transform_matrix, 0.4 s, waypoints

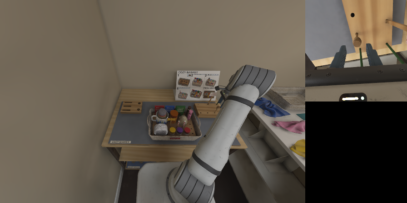R 546 -410 169, 0 0 -100, 98 -18 0, 44. Base. Camera 5 148 748, 71 -2 -70, -3 -100 0
matrix: 0.177 0.984 -0.002 0.546 0.984 -0.177 -0.005 -0.410 -0.005 -0.001 -1.000 0.169; gripper: 0.044
base: 0.000 0.000 0.000

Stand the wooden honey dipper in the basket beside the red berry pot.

matrix: 0.178 0.984 -0.001 0.549 0.984 -0.178 -0.006 -0.407 -0.007 0.000 -1.000 0.121
